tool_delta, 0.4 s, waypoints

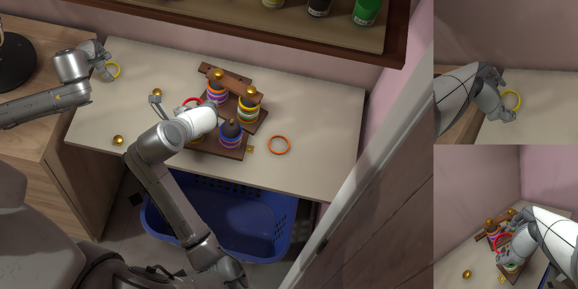R -32 1117 673, -19 72 67, 97 3 24, 38, tips 12 11 134, 16 84 135, 7 47 76, -11 43 68. L -292 1256 892, 36 93 12, 33 -1 -94, 45, tips 12 -8 134, 16 -93 136, 7 -47 80, -11 -44 71. Base. Camera 1287, 2 89 45, 100 -2 0

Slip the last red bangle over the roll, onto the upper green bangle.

R487500514500500500496t500503500i500498500m500500501r500500500 L501500500500500500499t500500500i500500500m500500499r500500499 B500500500
